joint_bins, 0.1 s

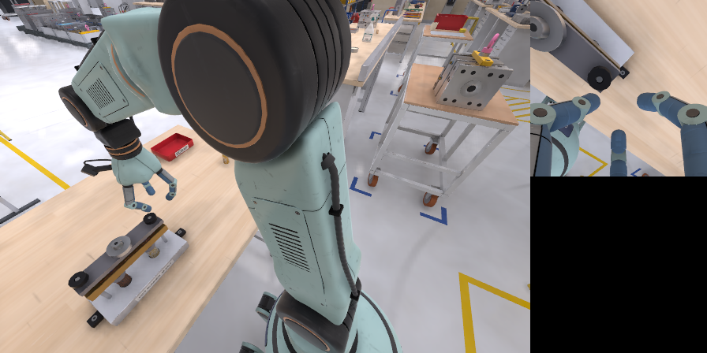R joints 8 1 103 1 66 75, 401 -57 1062, 0 0 -100, 11 -99 0, 46, tips 0 -31 146, 27 15 147, -27 15 147. Torso joints 216. Base. Head -66 45. Camera 8 135 1467, 29 -65 -70, -92 -40 0

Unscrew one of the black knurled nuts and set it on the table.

123 129 127 127 128 124 82 128 128 128 128 128 128 128 128 128 128 128 128 128 128 128
